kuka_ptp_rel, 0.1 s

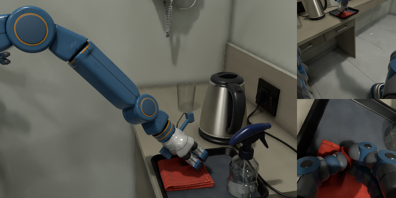R joints 29 68 -32 61 154 1 -70, 551 -657 775, 44 -53 -73, -50 -82 29, 0, tips 0 -11 110, 15 12 113, -15 12 113. L joints 26 42 7 112 57 63 -64, 436 94 963, 7 -96 -25, -100 -6 -4, 115, tips 0 72 116, 15 -71 117, -15 -71 117. Torso joints 171. Camera -122 -954 1261, 77 51 -39, 55 -83 -1

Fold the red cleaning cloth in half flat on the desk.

R: PTP_REL {A1 0.35, A2 -0.35, A3 0.69, A4 0.08, A5 -1.16, A6 -0.21, A7 -0.93}
R: GRIP(0.0)
R: SET_middle({middle_x 0.0, middle_y -1.2, middle_z 0.0})
L: PTP_REL {A1 0.01, A2 -0.03, A3 0.00, A4 0.05, A5 0.01, A6 -0.01, A7 -0.03}
